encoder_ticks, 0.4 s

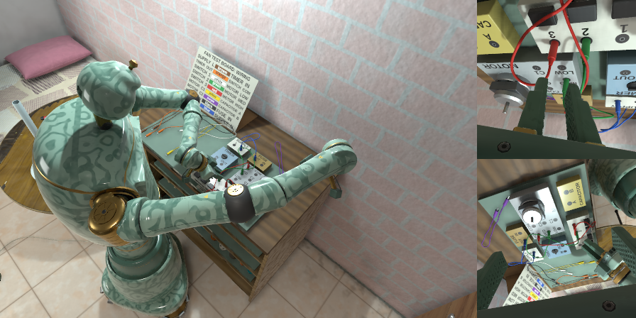R joints 113 17 -108 35 -90 124 39, 594 -182 1178, -18 35 -92, -89 -46 0, 110. L joints 71 22 -98 127 72 -129 156, 395 62 940, 60 6 -80, -12 99 -2, 20. Torso joints 370. Base. Camera 207 -653 1948, 22 60 -77, 96 -26 7
3329,2244,814,2449,1019,3462,2490,110,2854,2303,930,3490,2873,584,3817,20,370,0,0,2048

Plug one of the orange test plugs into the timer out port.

3331,2245,815,2451,1019,3462,2492,110,2905,2453,1058,3539,3129,664,3715,20,369,0,0,2048
